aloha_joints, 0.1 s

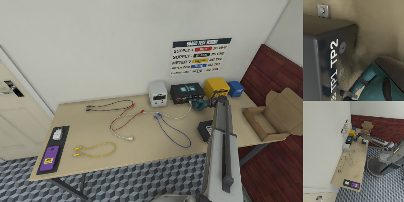R joints 25 74 268 55 -77 69, 806 -138 45, 40 92 -1, 13 -7 -99, 0, tips 18 39 122, 16 59 122, 7 34 78, -8 30 71, -17 31 63. Torso joints 688. Base. Head 0 46. Camera 35 170 849, 69 0 -72, 0 -100 0
[0.444, 1.283, 0.268, 0.953, -1.336, 1.200, 0.00, 0.018, 0.039, 0.122, 0.016, 0.059, 0.122, 0.007, 0.034, 0.078, -0.008, 0.030, 0.071, -0.017, 0.031, 0.063, 0.688, 0.000, 0.000, 0.000, 0.000, 0.804]

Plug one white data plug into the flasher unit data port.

[0.446, 1.282, 0.265, 0.953, -1.337, 1.198, 0.00, 0.021, 0.054, 0.116, 0.018, 0.044, 0.117, 0.007, 0.033, 0.074, -0.008, 0.029, 0.067, -0.016, 0.031, 0.060, 0.688, 0.000, 0.000, 0.000, -0.002, 0.804]
